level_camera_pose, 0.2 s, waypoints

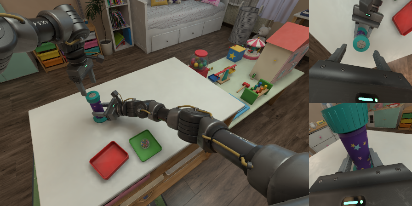R -291 583 504, -95 24 18, 18 0 98, 49. L -289 431 506, 0 100 0, -14 0 -99, 80. Camera 1426, 0 73 69, 100 0 0
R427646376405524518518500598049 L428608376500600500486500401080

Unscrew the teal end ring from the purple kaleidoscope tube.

R427646376405524518518500598036 L428612376500600500486500401077
